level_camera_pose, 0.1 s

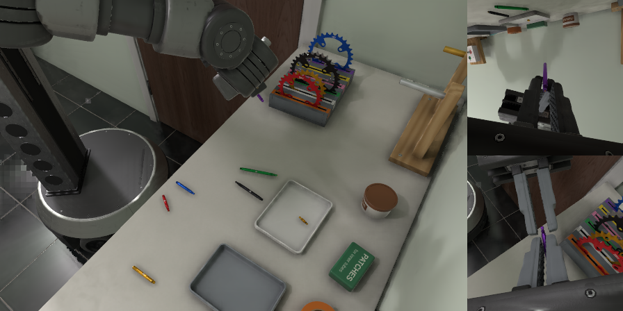R 11 453 575, 1 68 73, 83 -42 38, 5. L 0 459 606, 48 17 -86, 84 -36 40, 13. Camera 594, -2 78 63, 100 3 0
R503613394501568573583458538005 L500615401548517414584464540013

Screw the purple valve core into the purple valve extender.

R503613394501569573582458538000 L500615402549517414584516551013
